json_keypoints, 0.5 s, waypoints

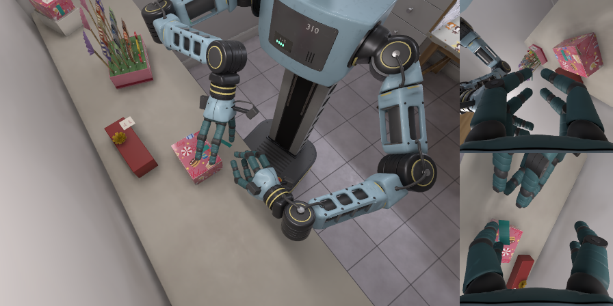R 491 28 1102, 51 26 -82, 79 25 56, 112, tips 19 -66 131, 19 66 131, -19 66 131, -19 -66 131. L 462 90 1058, -25 -93 -29, 59 9 -80, 12, tips 19 14 131, 19 -14 131, -19 -14 131, -19 14 131. Base. Camera 683 261 1680, -31 -30 -90, -67 75 -2
{"right": {"points": [430.7, -3.4, 1200.5, 439.4, 11.5, 1064.7, 543.3, 44.1, 1138.8], "thumb": [18.7, -66.0, 131.4], "index": [18.6, 66.2, 130.9], "middle": [-18.6, 66.1, 130.9], "ring": [-18.6, -66.0, 130.8]}, "left": {"points": [491.3, 200.7, 1092.3, 471.0, 91.2, 1044.9, 452.3, 88.2, 1070.5], "thumb": [18.6, 14.1, 130.8], "index": [18.6, -13.9, 130.9], "middle": [-18.6, -14.0, 130.9], "ring": [-18.6, 13.9, 131.3]}, "base": [0.0, 0.0, 0.000]}

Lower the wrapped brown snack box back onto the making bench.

{"right": {"points": [432.2, 1.6, 1202.1, 441.4, 17.3, 1066.4, 545.0, 49.5, 1141.1], "thumb": [18.7, -65.9, 131.4], "index": [18.6, 66.4, 130.5], "ring": [-18.6, -66.2, 130.9]}, "left": {"points": [486.6, 188.6, 1086.8, 465.5, 78.2, 1041.7, 447.0, 75.7, 1068.2], "thumb": [18.6, 14.3, 130.8], "index": [18.6, -14.4, 130.6], "middle": [-18.6, -14.2, 130.6], "ring": [-18.6, 13.8, 131.3]}}
